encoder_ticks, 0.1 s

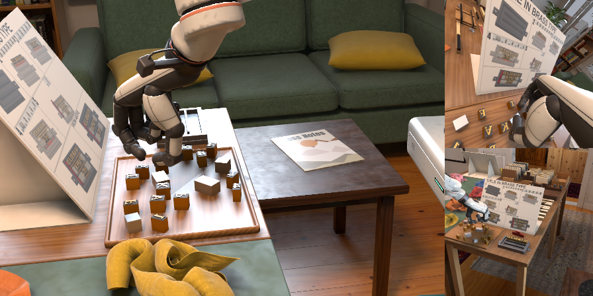R joints -18 20 108 -61 49 80, 655 94 54, -1 1 -100, 76 -65 -1, 10, tips 25 44 155, 25 89 157, 9 62 105, -14 57 94, -30 55 85. Torso joints 431. Camera 503 997 474, 4 -91 -40, -100 -2 -5
1839,2278,3274,1350,2607,2963,10,25,44,155,25,89,157,9,62,105,-14,57,94,-30,55,85,431

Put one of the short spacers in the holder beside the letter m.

1757,2353,3167,1334,2792,3040,10,25,43,155,25,89,157,9,62,105,-14,57,94,-30,55,85,431
